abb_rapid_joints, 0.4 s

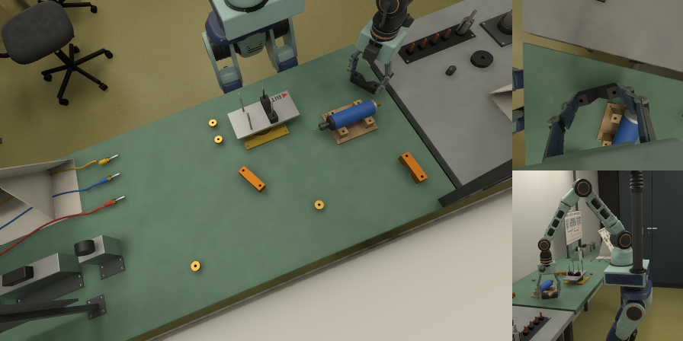R joints -38 31 -7 116 7 32 88, 398 229 48, 1 0 -100, 88 47 1, 85. Torso joints 390. Base. Camera 832 -214 789, -37 4 -93, 36 93 -11
MoveAbsJ [-38.3,31.2,-7.5,116.5,7.1,32.4,87.6], vmax, fine, tool0;
g_MoveTo 85.1;
Set_torso [389.6];
Set_base [0.0,0.0,0.0];

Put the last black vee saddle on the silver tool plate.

MoveAbsJ [-36.5,18.7,-11.5,119.3,5.6,42.2,88.9], vmax, fine, tool0;
g_MoveTo 75.7;
Set_base [-0.1,-0.1,0.0];
